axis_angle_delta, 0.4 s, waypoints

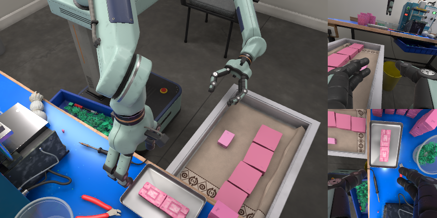R 600 -614 912, 0 0 -100, 0 -100 0, 84, tips 0 -54 177, 15 53 178, -15 52 178. L 619 -104 704, -3 -97 -25, -97 -3 23, 68, tips 0 46 177, 15 -44 178, -15 -44 178. Camera 839 -847 1495, -36 53 -77, 83 56 0

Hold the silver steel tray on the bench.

done
